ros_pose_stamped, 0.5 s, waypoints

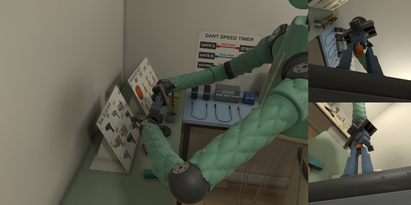R 633 -88 1119, -1 100 0, 43 0 90, 9. L 631 -57 1121, 0 -100 0, -17 0 99, 28. Base. Camera 444 1356 1888, 13 -88 -46, -98 -17 5
right_pose: {position: {x: 0.6326, y: -0.0882, z: 1.1190}, orientation: {x: -0.152, y: -0.690, z: -0.689, w: 0.159}}
right_gripper: {position: 0.0092}
left_pose: {position: {x: 0.6315, y: -0.0574, z: 1.1210}, orientation: {x: 0.705, y: -0.060, z: 0.061, w: 0.704}}
left_gripper: {position: 0.0281}
base: {forward: 0.0000, left: 0.0000, turn_left: 0.000}

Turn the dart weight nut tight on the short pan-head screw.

right_pose: {position: {x: 0.6329, y: -0.0876, z: 1.1193}, orientation: {x: -0.153, y: -0.691, z: -0.689, w: 0.160}}
right_gripper: {position: 0.0000}
left_pose: {position: {x: 0.6312, y: -0.0578, z: 1.1202}, orientation: {x: 0.704, y: -0.061, z: 0.062, w: 0.705}}
left_gripper: {position: 0.0221}
